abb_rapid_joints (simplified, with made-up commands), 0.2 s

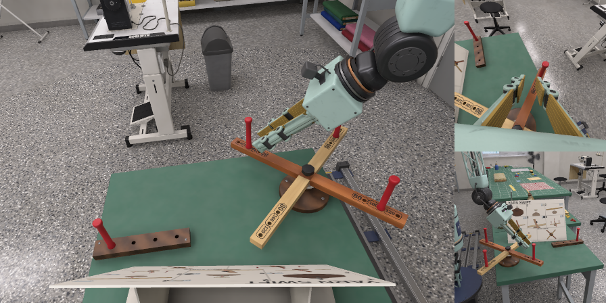R joints 53 39 129 -33 -32 9, 580 -573 151, 59 -31 -74, -46 -89 1, 33. Torso joints 153. Camera 718 -30 623, -5 -73 -68, -99 12 -5
MoveAbsJ [53.1,39.4,129.2,-32.7,-31.8,8.7], v10, fine, tool0;
g_MoveTo 33.1;
Set_torso [153.0];

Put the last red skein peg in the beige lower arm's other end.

MoveAbsJ [48.5,40.1,128.2,-30.3,-30.7,8.4], v300, fine, tool0;
